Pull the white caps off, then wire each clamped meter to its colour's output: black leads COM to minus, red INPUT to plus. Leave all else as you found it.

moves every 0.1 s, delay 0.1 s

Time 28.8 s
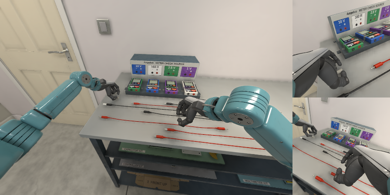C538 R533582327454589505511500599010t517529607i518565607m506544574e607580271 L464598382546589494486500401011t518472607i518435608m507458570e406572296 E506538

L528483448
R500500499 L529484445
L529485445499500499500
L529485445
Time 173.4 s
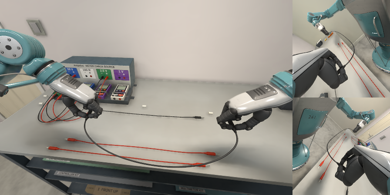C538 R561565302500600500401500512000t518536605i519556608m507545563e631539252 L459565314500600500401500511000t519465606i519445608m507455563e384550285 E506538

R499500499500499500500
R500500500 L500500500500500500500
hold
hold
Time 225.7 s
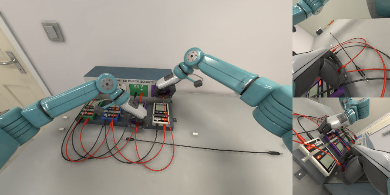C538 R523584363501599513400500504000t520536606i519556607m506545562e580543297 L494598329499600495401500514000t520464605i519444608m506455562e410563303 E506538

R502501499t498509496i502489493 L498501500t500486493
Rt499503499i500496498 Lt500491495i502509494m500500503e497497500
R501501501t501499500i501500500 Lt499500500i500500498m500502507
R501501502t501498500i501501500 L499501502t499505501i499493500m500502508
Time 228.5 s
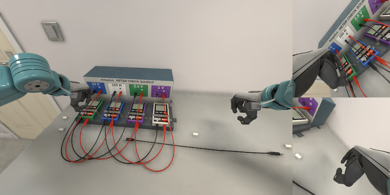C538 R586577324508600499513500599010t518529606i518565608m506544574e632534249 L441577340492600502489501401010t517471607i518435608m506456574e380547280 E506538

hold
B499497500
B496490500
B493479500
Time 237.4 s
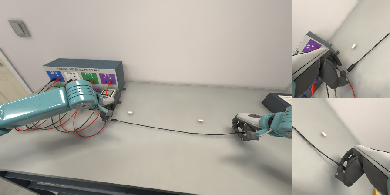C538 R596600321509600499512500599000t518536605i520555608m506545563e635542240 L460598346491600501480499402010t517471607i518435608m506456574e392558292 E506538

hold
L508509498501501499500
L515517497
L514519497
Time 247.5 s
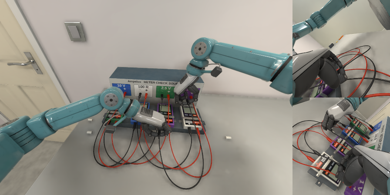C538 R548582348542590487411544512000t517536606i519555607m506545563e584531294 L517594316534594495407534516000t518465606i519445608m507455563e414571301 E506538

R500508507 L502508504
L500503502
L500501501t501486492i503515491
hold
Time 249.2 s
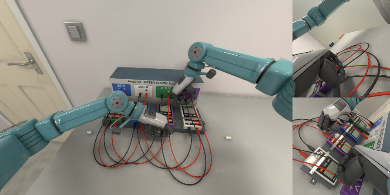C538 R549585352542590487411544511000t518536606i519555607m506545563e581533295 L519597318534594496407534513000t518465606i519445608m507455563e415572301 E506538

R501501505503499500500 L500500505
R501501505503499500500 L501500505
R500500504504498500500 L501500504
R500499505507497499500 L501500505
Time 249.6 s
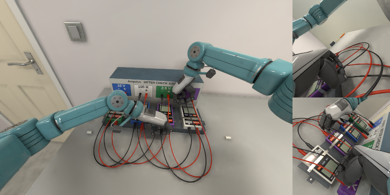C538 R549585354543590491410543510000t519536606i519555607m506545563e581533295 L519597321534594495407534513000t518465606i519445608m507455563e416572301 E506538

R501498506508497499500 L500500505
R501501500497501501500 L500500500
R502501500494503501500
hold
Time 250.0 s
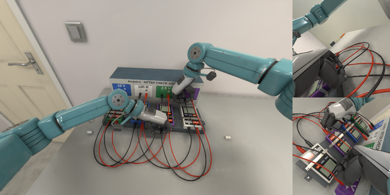C538 R549585354543590494410543509000t519536606i519555607m506545563e582533295 L519597321534594495407534513000t518465606i519445608m507455563e416572301 E506538

L500500500
hold
hold
hold
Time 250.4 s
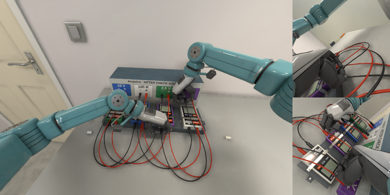C538 R549585353543590493410543509000t519536606i519555607m506545563e582533295 L519597321534594495407534513000t518465606i519445608m507455563e416572301 E506538

hold
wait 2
R501501498
R501501496
R500500495
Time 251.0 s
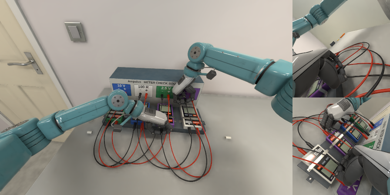C538 R549585353543590493410543510000t519536606i519555607m506545563e583533295 L519597321534594495407534513000t518465606i519445608m507455563e416572301 E506538

R499499496
hold
hold
hold
hold
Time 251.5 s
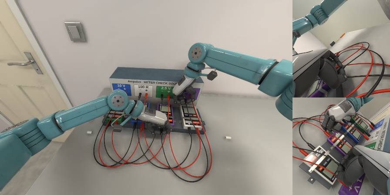C538 R549585352543590493410543510000t519536606i519555607m506545563e584533294 L519597321534594495407534513000t518465606i519445608m507455563e416572301 E506538

hold
R500500500498500500500
R499500501495498500500
R499500503495496500500
R499501504498496500500
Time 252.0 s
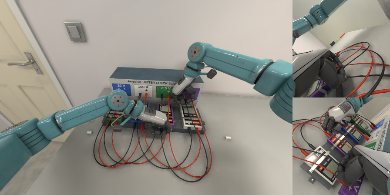C538 R549585352543590489410544505000t519536606i519555607m506545563e580533296 L519597321534594495407534513000t518465606i519445608m507455563e416572301 E506538

R500501504501498500500
R501501504503499500500
R501500505504498500500
R501499505506497500500
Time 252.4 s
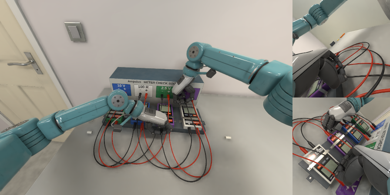C538 R549585354543590493410543504000t519536606i519555607m506545563e579534296 L519597321534594495407534513000t518465606i519445608m507455563e416572301 E506538

R500498504506497500500
R500498503t499511495
hold
R500499502501500500500
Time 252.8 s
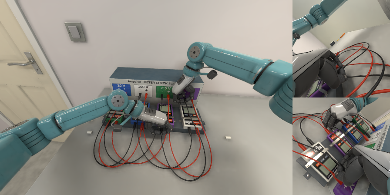C538 R549585355543590499410543503000t519536606i519555607m506545563e582533295 L519597321534594495407534513000t518465606i519445608m507455563e416572301 E506538

hold
hold
hold
hold
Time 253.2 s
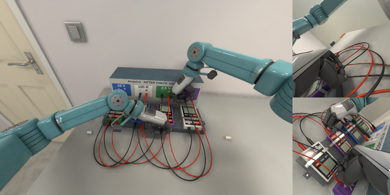C538 R549585355543590500410543504000t518536606i519555607m506545563e582533295 L519597321534594495407534513000t518465606i519445608m507455563e416572301 E506538

hold
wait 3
R500500502501499500500 L500500503
R500500504 L500500505500499500500
R501500506502499500500 L500500507501499500500
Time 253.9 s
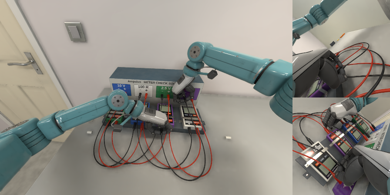C538 R549585356543590501410543503000t518536606i519555607m506545563e581533295 L519597321534594495407534512000t518465606i519445608m507455563e416572301 E506538

R501500507503498500500 L500500509
R501499507503498500500 L500500510501499500500
R501499508502498500500 L500500509501499500500
R502499510502498500500 L500500510
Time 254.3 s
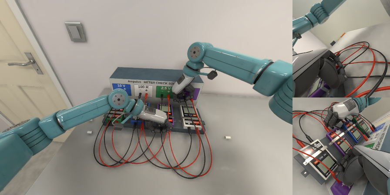C538 R549585358543590505410543502000t519536606i519555607m506545563e581533296 L519597324534594497407534512000t518465606i519445608m507455563e417572302 E506538

R502500510502499500500 L500501512501499500500
R501500507502499500500
hold
R502499507
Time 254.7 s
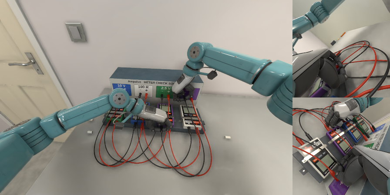C538 R549585359543590508410543501000t519536606i519555608m506545563e581533296 L519597325534594498407534512000t519465606i519445608m507455563e418572302 E506538

Rt500513492i503487492
hold
R501499505 L499501505
R501499503 L499501504
R501499501 L499501502
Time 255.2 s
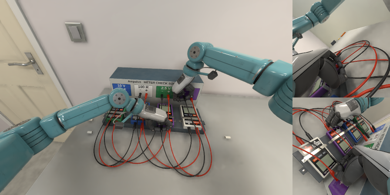C538 R549585359543590508410543501000t520536606i519556608m506545563e582533296 L519597325534594498407534512000t519465606i519445608m507455563e417572302 E506538

R500499499t499510495i502490494 L499501501t501485492
Rt500503498i501496498 Lt500490495i502510493m500500502
R500500501t501499500i500501500 Lt500499500i500499497m500501507
Rt501498500 L499500503t499504501i499492499m500501507
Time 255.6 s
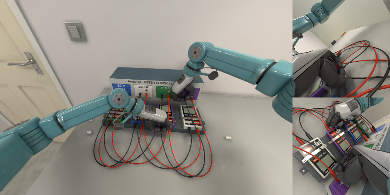C538 R549584358543590508410543502000t520535606i519556608m506545563e583533295 L519597324534594498407534512000t518465606i519444608m507456565e417572302 E506538

R501500501t500498500i499502500 Lt499506502i499491500
Rt500498501i500502500 Lt499506502i499492501
R500498499t499495501i499507500m500500502 L500498498t499504500i499497500m500500502
R500490493t498496501i499507500m500499505e507491496 L496488492m500500504
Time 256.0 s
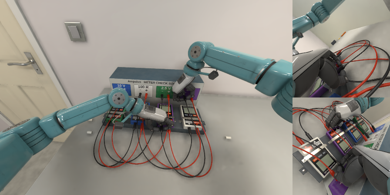C538 R549584358543590508410543502005t520532607i518560608m506545563e583533295 L519597325534594498407534511010t518470607i518435608m507456570e417572302 E506538

R500481485500501501500t498499500i499504500m500499507e515485493 L491476487500500501500t500504499i500498500
R503476476499501504500t498496500i499505500m500499507 L479469488500500503500t499508500i499492500
R507476470499502506500t498493498i499509499m500500506 L467468492501500506500t498510501i498487500
R511478464499503509500t497486501i498514500 L455468496501500508500t498512505i498485506
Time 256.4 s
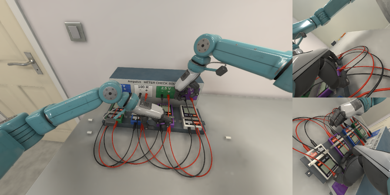C538 R550575349539592507408539503013t518527607i517567608m506543572e593528290 L510586321530595499405530511020t517477607i517429608m507456574e410565301 E506538

R514479459498503512500t497487505i498515505 L448468498500500509500t498510505
R517479455497503513500t497490506m500500501e547499467 L445469499499500510500t498508505e469471488
R518479454497504514500t498493504e545500463 L444469500500500511500
R517480454498504514500t500496502 L444468500500500511500
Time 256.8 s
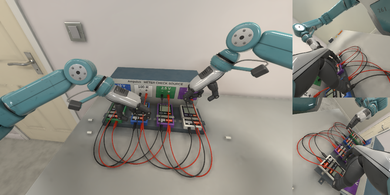C538 R556567331522597504403522507034t514513612i515582613m506544574e613527276 L487572320517599500402517511036t514488612i515418614m507456574e397554296 E506538

R517480454498504514500 L444469500500500510500t501501500
R518480454497504514500 L444469501500500510500
R517481457497503513500 L447471501500500510500
R510488473498502508500 L466481500
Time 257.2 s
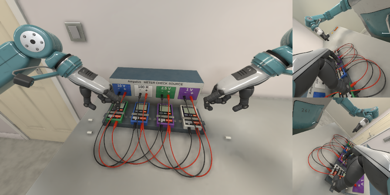C538 R562559311503600502401503512037t515511612i515582613m506543574e627531258 L464560321503600501401503511037t515489612i515418614m507456574e388545290 E506538

L487493500499501503500
R500500500
hold
hold
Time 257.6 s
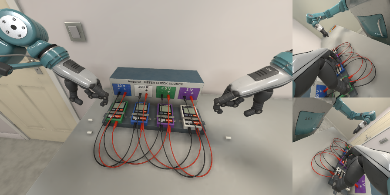C538 R563558309501600500401501513037t515511612i515582613m506543574e628531256 L460558320500600500401500511037t515489612i515418614m507456574e387544289 E506538

hold
hold
hold
hold
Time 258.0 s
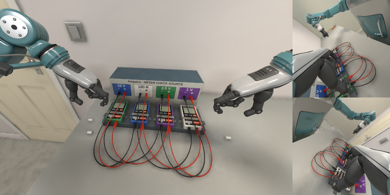C538 R563558309501600500401501513037t515511612i515582613m506543574e628531256 L460558321500600500401500511037t515489612i515418614m507456574e388544289 E506538

hold
hold
hold
hold
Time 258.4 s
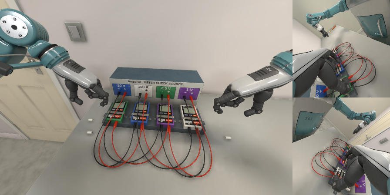C538 R563558309501600500401501513037t515511612i515582613m506543574e628531256 L460558321500600500401500511037t515489612i515418614m507456574e388544289 E506538

hold
hold
hold
hold
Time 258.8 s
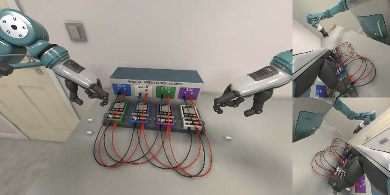C538 R563558309501600500401501513037t515511612i515582613m506543574e628531256 L461558321500600500401500511037t515489612i515418614m507456574e388544289 E506538

done
